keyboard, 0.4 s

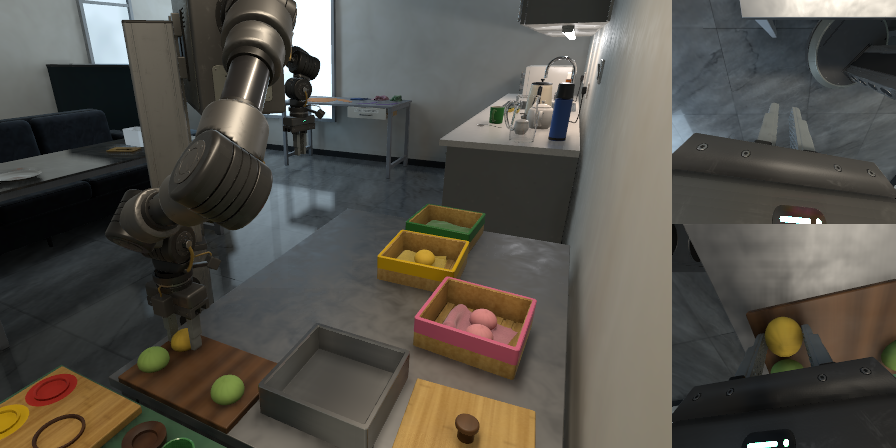R -301 519 692, 0 100 0, 89 -1 -45, 48. L -128 327 1483, -1 100 0, -65 -1 -76, 16. Base. Camera 548, 0 38 93, 100 1 0

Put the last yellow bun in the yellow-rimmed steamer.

R> d3 r34 s1 x1
